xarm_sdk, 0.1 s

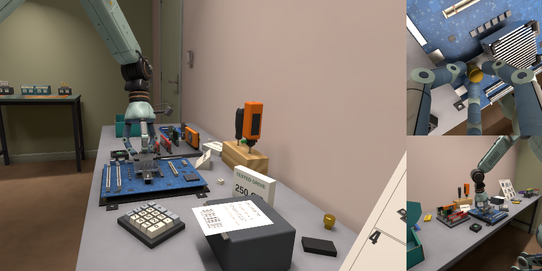R 361 198 65, 1 -33 -94, -82 -55 18, 25, tips 0 -20 147, 17 10 147, -18 10 147. Base. Camera 293 -525 303, 33 91 -25, 94 -33 4
arm.set_servo_cartesian([361.2, 197.5, 65.3, 169.1, -15.9, -53.3])
arm.set_gripper_position(147)
arm.move_thumb(0.0, -20.0, 146.7)
arm.move_index(17.5, 9.9, 147.1)
arm.move_middle(-18.0, 10.2, 147.0)
base.move(0.0, 0.0, 0.0)

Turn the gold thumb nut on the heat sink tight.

arm.set_servo_cartesian([361.1, 197.4, 65.4, 177.9, -19.4, -82.5])
arm.set_gripper_position(26)
arm.move_thumb(0.0, -11.0, 142.7)
arm.move_index(4.5, 2.9, 141.1)
arm.move_middle(-5.0, 3.2, 141.0)
